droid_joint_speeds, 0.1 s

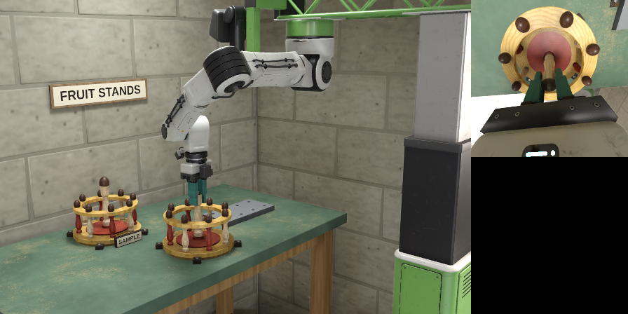R joints -98 97 124 116 -81 -57 156, 560 256 154, 0 0 -100, 9 -100 0, 26. Torso joints 590. Base. Camera -599 1311 625, 67 -71 -21, -73 -68 -1

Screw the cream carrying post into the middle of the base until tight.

[0.00, 0.00, 0.00, 0.00, 0.00, 0.00, 0.00, 0.56, 0.000, 0.000, 0.000, 0.00]
